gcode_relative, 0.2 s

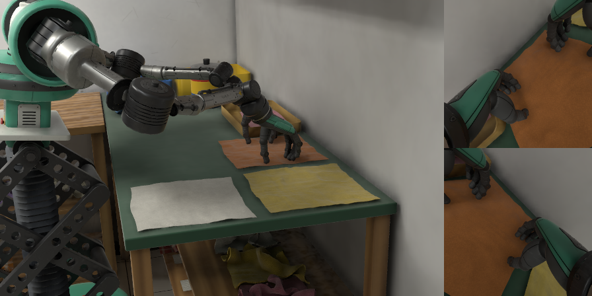R 588 -259 15, 0 4 -100, 100 7 1, 49, tips 15 15 125, 21 79 126, 4 79 126, -12 79 122, -28 81 109. L 614 -95 15, -1 -5 -100, -93 37 -1, 50, tips 15 -14 124, 21 -79 125, 4 -79 125, -12 -80 122, -28 -81 109. Base. Camera -88 -1597 533, 34 89 -31, 93 -37 -4

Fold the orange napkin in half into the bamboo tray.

T1 G91 G1 X-0.3 Y-0.1 Z0.4 A0.0 B0.0 C0.0 S39.7
T1 M100 (thumb) 0.0 2.2 0.2
T1 M100 (index) 0.0 -2.0 0.0
T1 M100 (middle) 0.0 -1.9 0.1
T1 M100 (ring) 0.0 -2.0 0.0
T1 M100 (little) 0.0 -2.0 0.0
T2 G91 G1 X0.0 Y0.0 Z0.0 A0.0 B0.0 C0.0 S30.4
T2 M100 (thumb) 0.0 -2.0 0.0
T2 M100 (index) 0.0 2.0 1.0
T2 M100 (middle) 0.0 3.0 0.0
T2 M100 (ring) 0.0 2.0 0.0
T2 M100 (little) 0.0 2.0 0.0
